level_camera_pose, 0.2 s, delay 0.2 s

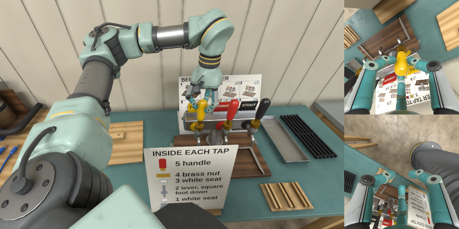R 445 302 -4, 0 100 0, -99 0 -12, 35, tips 0 -25 147, 22 13 147, -22 13 146. L 103 356 440, 0 100 0, -100 0 -6, 28, tips 0 22 147, 20 -11 147, -18 -12 147. Base. Head 45 42. Camera 671, 0 67 74, 100 0 0
R611575249500600500401500488035t500500500i500500500m500500500 L526589360500600500400500494028t500500500i500500500m500500500 B500500500 E500500

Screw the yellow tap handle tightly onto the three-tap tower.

L526589360500600500422500562012t500495498i493504496m508505497
